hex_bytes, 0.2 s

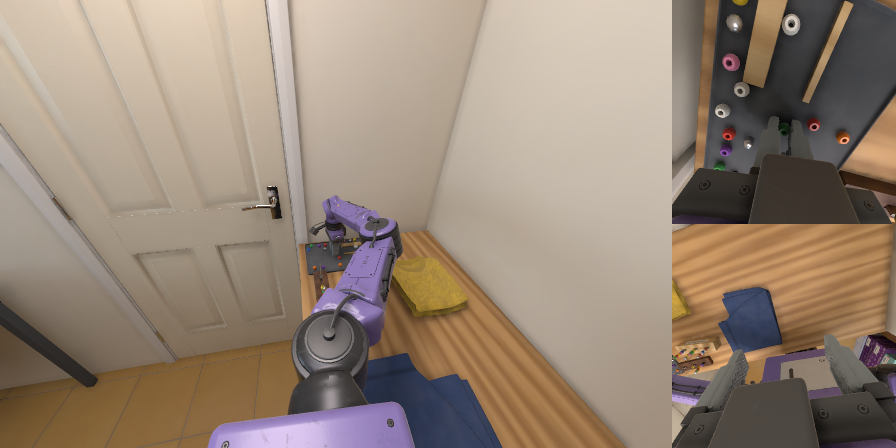R 299 138 -11, 0 100 0, 10 0 -99, 94. L -7 612 731, 0 100 0, 32 0 -95, 14. Base. Head 84 33. Camera 634, 0 55 84, 100 0 0

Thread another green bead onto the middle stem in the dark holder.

8008008008008008000007BD87D6A6801800790E47800800800800800
